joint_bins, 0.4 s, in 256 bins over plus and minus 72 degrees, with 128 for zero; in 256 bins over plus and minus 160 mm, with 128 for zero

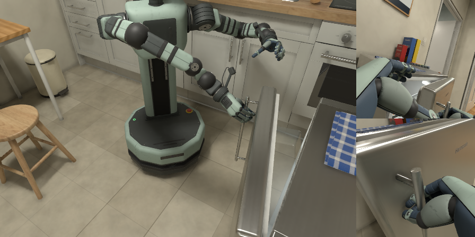R joints 105 -16 52 68 16 24 31, 587 249 742, 15 82 -55, 98 -18 0, 3, tips 13 32 105, 18 47 105, 3 47 105, -11 47 102. L joints 137 128 59 129 23 -10 -42, 425 358 882, 56 -80 -22, -80 -46 -40, 81, tips 13 10 103, 18 -89 104, 3 -89 105, -11 -90 102. Torso joints 490. Camera 1231 -147 1337, -75 15 -65, 21 98 -3

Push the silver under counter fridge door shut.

128 128 128 128 128 128 128 9 128 127 128 128 128 128 128 129 128 128 128 128 128 128 127 128 128 130 128 255 128 128 128 128 129 128 128 129 128 128 129 128 129
